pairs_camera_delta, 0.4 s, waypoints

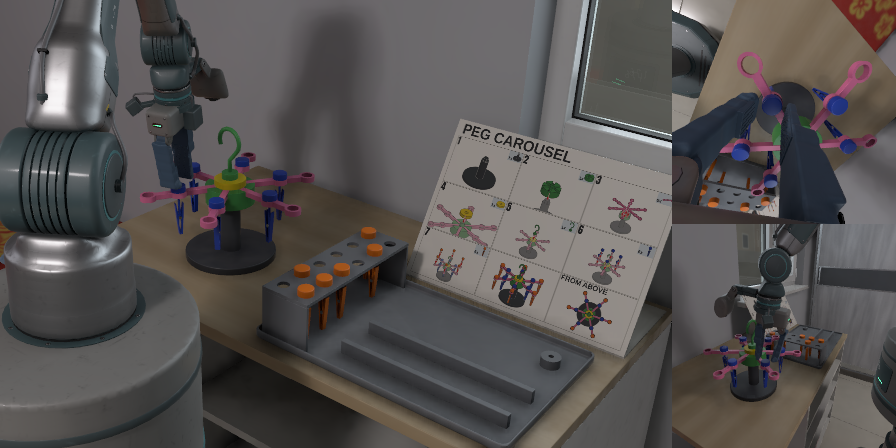R -274 -92 1678, 2 83 56, 36 -52 77, 33. Base. Camera 835, 3 -90 -44

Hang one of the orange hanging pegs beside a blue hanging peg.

position x=+50 y=-2 z=-49 rotation rx=-0.4 ry=+8.9 rz=+4.3
